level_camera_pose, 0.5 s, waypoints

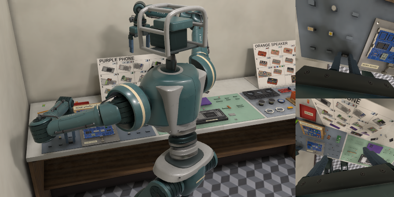R -38 576 1620, 0 100 0, 70 0 71, 110. L -375 931 1273, 0 100 0, 96 0 27, 22. Base. Camera 953, 0 48 88, 100 -1 0
R490644655500600500570500571110 L406733568500600500596500527022 B500500500

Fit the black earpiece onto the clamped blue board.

L406733568501600500596499527013
